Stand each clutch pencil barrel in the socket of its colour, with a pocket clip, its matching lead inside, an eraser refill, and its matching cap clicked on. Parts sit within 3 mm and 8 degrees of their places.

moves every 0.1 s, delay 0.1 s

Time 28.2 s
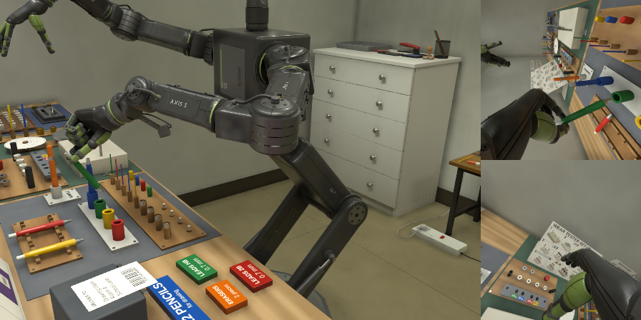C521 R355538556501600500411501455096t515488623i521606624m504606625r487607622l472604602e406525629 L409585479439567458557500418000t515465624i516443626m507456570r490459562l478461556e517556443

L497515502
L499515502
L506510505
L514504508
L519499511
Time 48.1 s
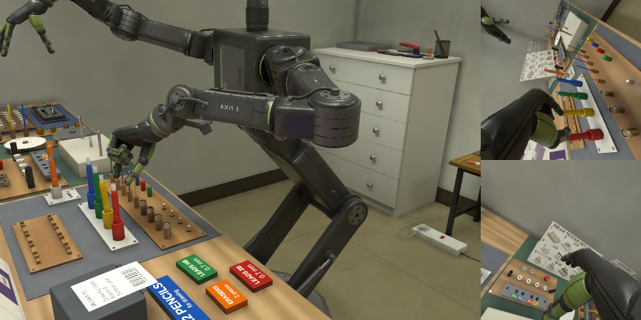C521 R355538556501600500411501455096t515488623i521606624m504606625r487607622l472604602e406525628 L438594472462586466576507435014t515474624i515432625m506457574r490460566l478461559e543552442

L503511516512489491500
L503512516512489492500
L503512516512489492500e488504500
L504511515512489491500e488503500
L504511515512489491500e487503501
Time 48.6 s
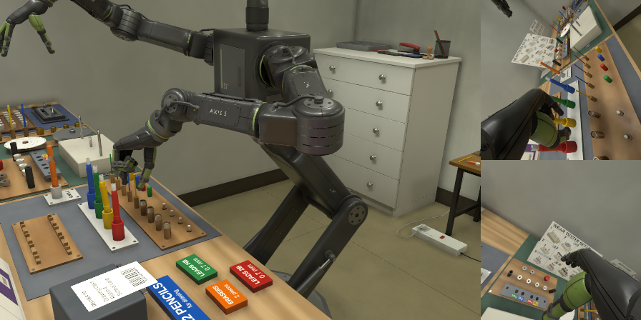C521 R355538556501600500411501455096t515488623i521606624m504606625r487607622l472604602e406525628 L440602481483597482589507455014t515474624i515432625m506457574r490460566l479461560e536555442

L503512515511489492500e489507501
L503514513510491493500
L503516509508493495500
L502516505504496497500
L501513502
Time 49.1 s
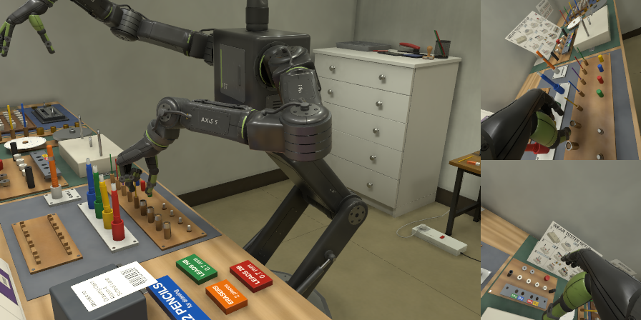C521 R355538557501600500411501455096t515488623i521606624m504606625r487607622l472604602e406525629 L442609488499600499596501472014t515474624i515432625m506457574r490460566l479461560e532559442

L500508501
hold
hold
L501498501
hold
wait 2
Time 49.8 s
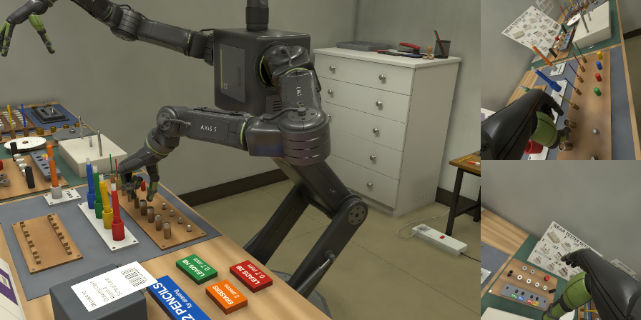C521 R355538556501600500411501455096t515488623i521606624m504606625r487607622l472604602e406525629 L442613489500600500596500473014t515474624i515432625m506457574r490460566l479461560e531560443

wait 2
L501503501t500496500i500503500
L501506501
L501508501t500496500i500503500
L500507501t500496500i500504500
L500504501
Lt499497500i500504500
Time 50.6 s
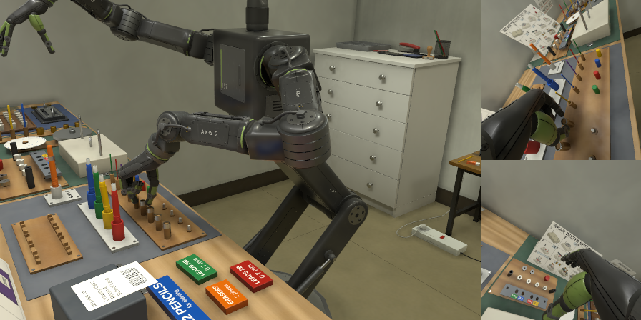C521 R355538556501600500411501455096t515488623i521606624m504606625r487607622l472604602e406525628 L442617489500600500596500473008t515469624i515436625m506456574r490460566l479461560e531562443

Lt499501500i500504500
hold
Li500504500
L501498501t500501500i500504500
L501494501t500499500i500501500
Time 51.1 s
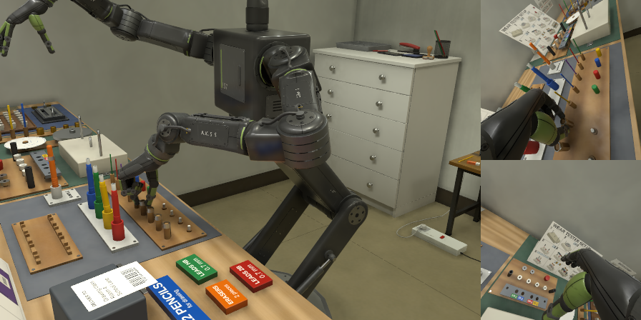C521 R355538556501600500411501455096t515488623i521606624m504606625r487607622l472604602e406525628 L442617489500600500596500473006t515469624i516441625m506456574r490460566l479461560e531562443

L501487500t501495499i501503499m500500499r500500499l500500499
L501476500m500500497r500500497l500500497
L500467501t501494499i501504499
L492461504t500495499m500500497r500500497l500500497
L481459507m500500497
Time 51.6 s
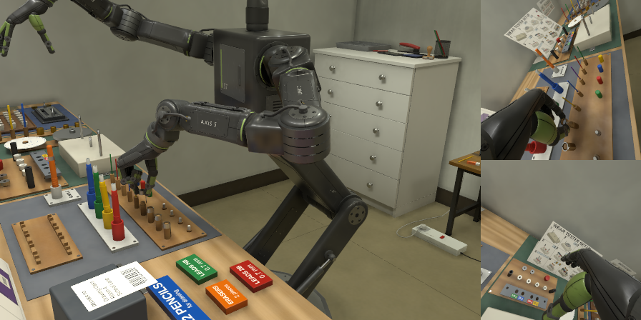C521 R355538556501600500411501455096t515488623i521606624m504606625r487607622l472604602e406525629 L442608489500600500596500473004t515468624i516442625m506456572r490460564l479461557e531559442

L469465510t500496499m500500497r500499498l500499499e462492503
L461473512e454493507
L456477514e452494510
L456480514e452493514
L460485512
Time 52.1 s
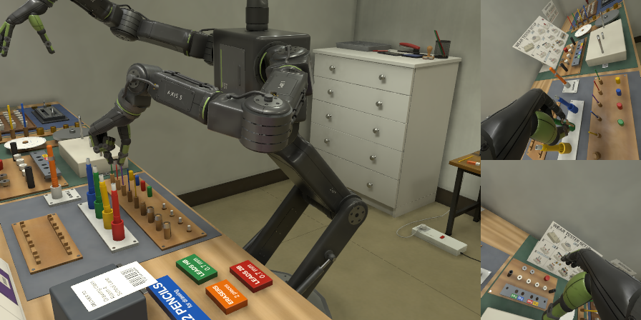C521 R355538556501600500411501455096t515488623i521606624m504606625r487607622l472604602e406525629 L424591494500600500596500473004t515468624i516442626m506456569r491459561l479460555e511555445

L466491511
L480500507
L492506503
L499506500
L501502499
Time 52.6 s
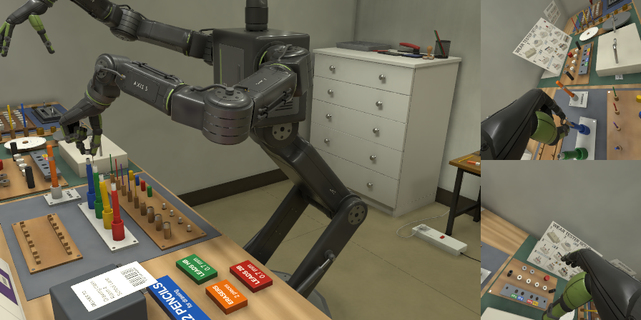C521 R355538557501600500411501455096t515488623i521606624m504606625r487607622l472604602e406525629 L409589498500600500596500473004t515468624i516442626m506456568r491459561l479460555e496554450

hold
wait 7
L501499500
hold
hold
L501501499t502496499l500500499
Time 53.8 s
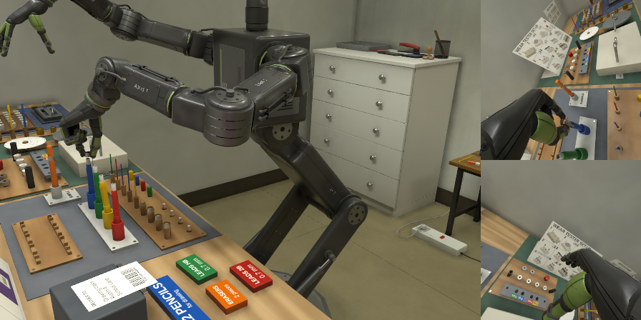C521 R355538557501600500411501455096t515488623i521606624m504606625r487607622l472604602e406525629 L409590498500600500596500473004t515468624i516442626m506456568r491459561l479460555e496554450

L500504499
L500506499
L500508500
L501509500
L501510500
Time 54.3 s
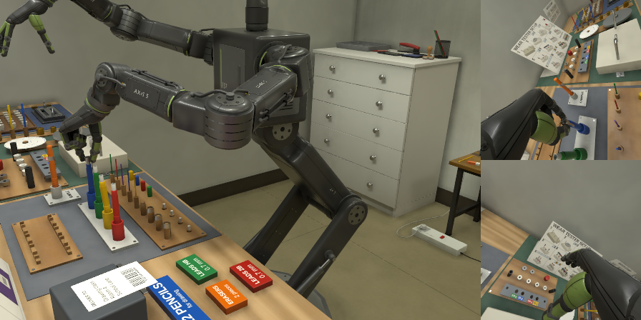C521 R355538557501600500411501455096t515488623i521606624m504606625r487607622l472604602e406525629 L409593498500600500596500473004t516468624i516442626m506456568r491459561l478460555e497555450

L501510500
L501508500
L501504500
hold
Lt499496499
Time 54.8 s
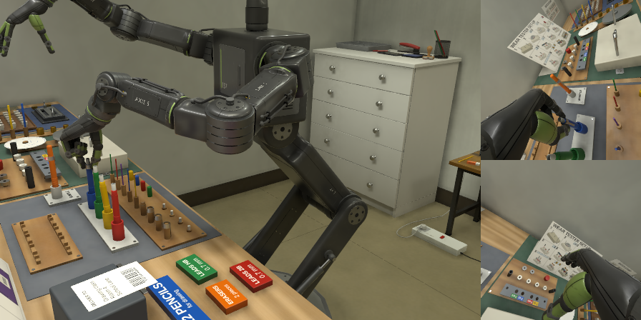C521 R355538557501600500411501455096t515488623i521606624m504606625r487607622l472604602e406525629 L409597497500600500596500473004t516468624i516442626m506456568r491459561l478460555e497558451

hold
hold
Lt500498499i500502499
L501498500t501500500i500501500
L501493501t501502500i500498500
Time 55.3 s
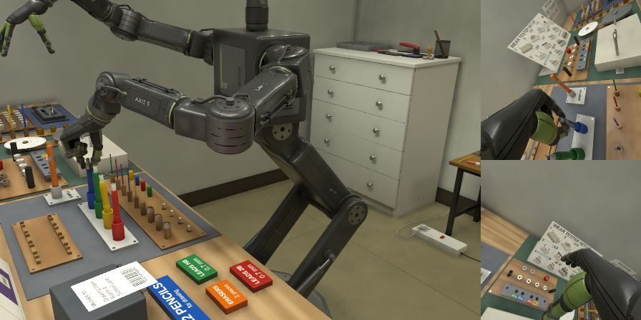C521 R355538557501600500411501455096t515488623i521606624m504606625r487607622l472604602e406525629 L409597497500600500596500473004t515468624i516442626m506456568r491459561l478460555e497558451

L502488500t501504500i500496500
L505479499t500507500i499491500m500500502r500500501l500500501
L510474496t500504500r500500502l500500502
L524484490500503500500i499495500m500500502
L538500484500505500500t500499500m500500502r500500502l500500502
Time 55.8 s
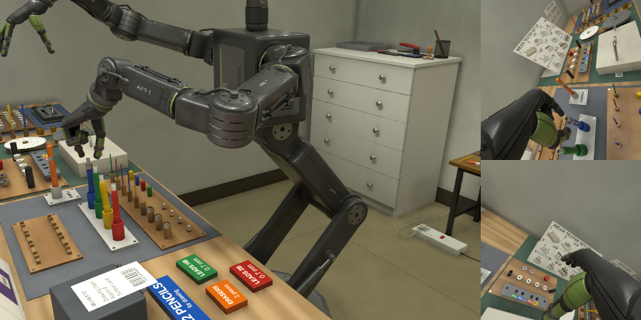C521 R355538557501600500411501455096t515488623i521606624m504606625r487607622l472604602e406525629 L412588496499600500596500473015t516474624i516433626m506456570r491459562l478460556e498555449

L545511480501506500500m500500502r499500502
L545515480501506500500m500500502l500500502e550502486
L544516480500506500500i500501500m500500502r500500502e549499490
L544517481499506500500e551499493
L542519482500506499500r500501501l501501501e547499497
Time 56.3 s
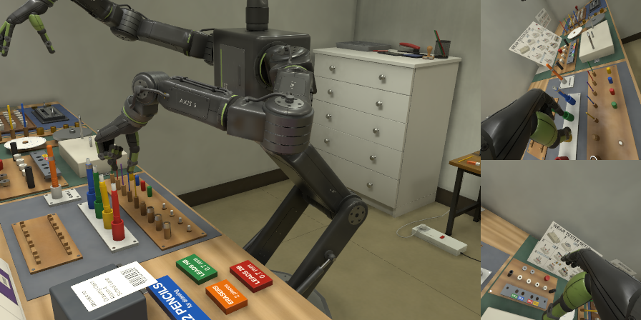C521 R355538556501600500411501455096t515488623i521606624m504606625r487607622l472604602e406525629 L435595486499600500593501462014t516473624i515433626m507456573r490459565l478460558e523555442

L537523484500505499500m500500501e541498500
L524529489e528501501
L511532496500501500500e510506502
L503527499t499500500e502506501
L500517500
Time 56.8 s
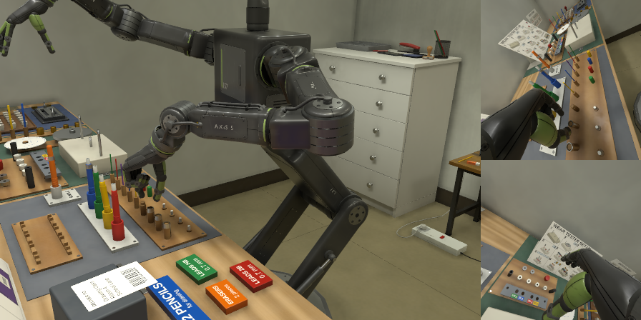C521 R355538556501600500411501455096t515488623i521606624m504606625r487607622l472604602e406525628 L449610480499600500590501457014t516473624i515433626m507457574r490460566l479461559e541555442

L500507501
hold
hold
hold
hold
hold
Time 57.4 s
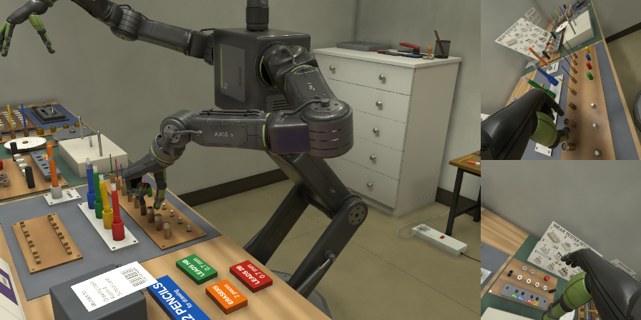C521 R355538556501600500411501455096t515488623i521606624m504606625r487607622l472604602e406525629 L449613480499600500590501457014t515473624i515433626m507457574r490460566l479461559e541556442

hold
hold
L500499502
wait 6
L500502501t500495500i500506500
L500506501
L501508501t500495500i500506500
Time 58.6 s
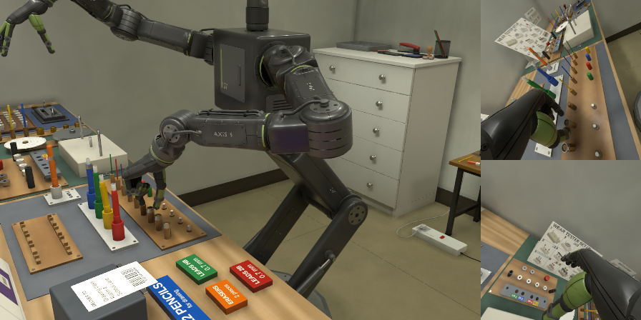C521 R355538556501600500411501455096t515488623i521606624m504606625r487607622l472604602e406525629 L448614480499600500590501457012t515472624i515434626m507457574r490460566l479461559e541557442

L501507501t500496500i501506500
L501504501t500496500i501506500
Lt501500500i500504500
Lt501496499i501505498m500500499r500500499l500500499
Lm500500497r500500497l500500498
